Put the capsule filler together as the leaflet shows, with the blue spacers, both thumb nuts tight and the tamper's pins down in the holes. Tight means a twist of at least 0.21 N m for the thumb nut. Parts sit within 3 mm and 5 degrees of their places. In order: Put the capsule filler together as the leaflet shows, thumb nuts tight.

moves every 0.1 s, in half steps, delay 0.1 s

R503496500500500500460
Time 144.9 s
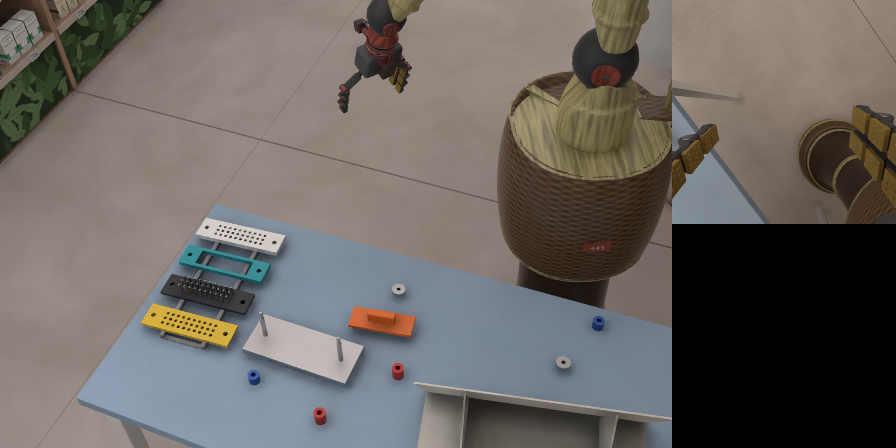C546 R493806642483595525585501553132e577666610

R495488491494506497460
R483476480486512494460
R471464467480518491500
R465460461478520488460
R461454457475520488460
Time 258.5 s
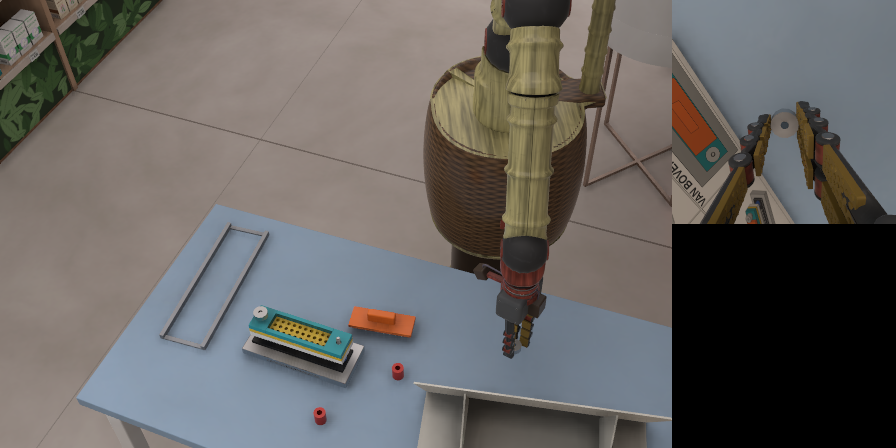C546 R557849497501600500556499583028e562690552

R411476508500462500500
R412478507501462501500
R412478507500462503500
R414478508500462503500
R414478508500462500500
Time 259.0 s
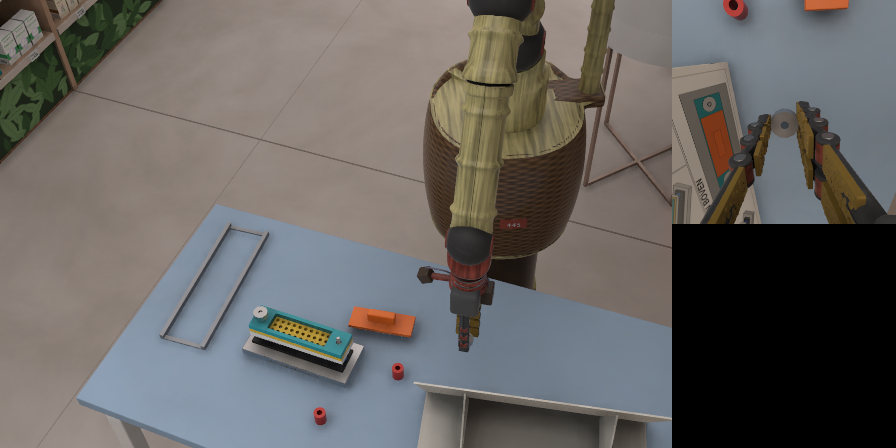C546 R531844499501600500520500598028e548688557

R414478508500460500500
R414478508499460501500
R414478508500462503500
R414478508501462501500
R414476508501462501500
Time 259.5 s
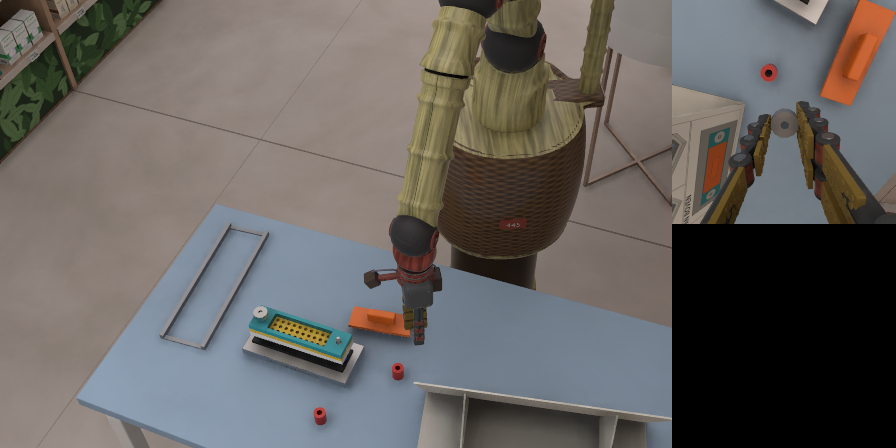C546 R509839500501600500488500599028e538687560

R416476508499462501500
R418478507499462501500
R422480508501462501500
R429482507501462501500
R442484506499464501500
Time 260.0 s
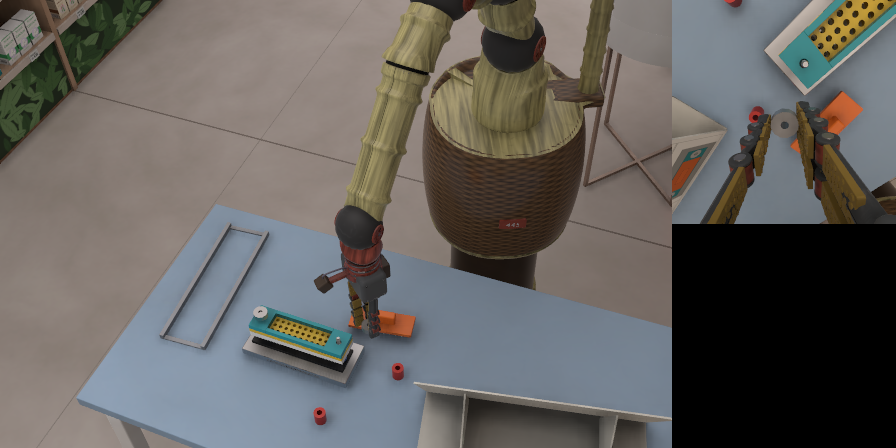C546 R486834502501600500454500589028e527689562

R450488506499476501500
R459492506499488501500
R477496505
hold
hold
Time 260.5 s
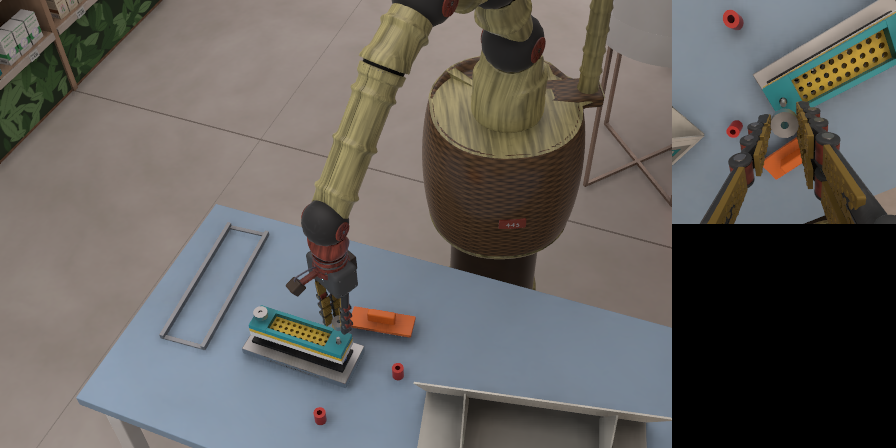C546 R473832503501600500438501578028e521691564

hold
hold
hold
R503494503
R504494501
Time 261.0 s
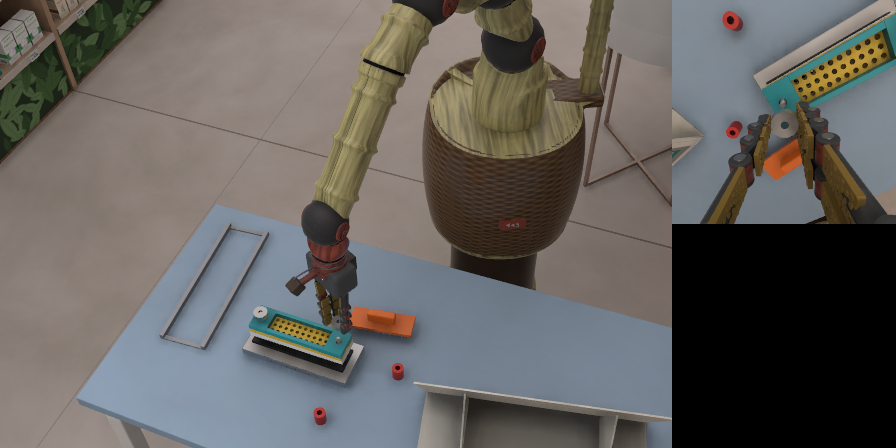C546 R473832503500600500438500578028e521691564

hold
hold
R503496503
R501498501
R496506496
R492516491
